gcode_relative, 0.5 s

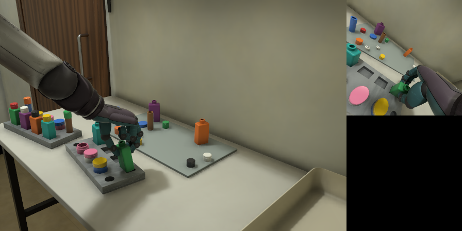R 463 -34 74, 9 -8 -99, 97 -23 11, 19, tips 15 29 124, 24 63 125, 6 63 125, -10 42 56, -22 42 51. Base. Camera 32 -572 430, 70 61 -37, 66 -75 1

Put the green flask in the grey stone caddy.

G91 G1 X5.8 Y-5.1 Z-10.5 A4.2 B3.9 C0.5 S4.4
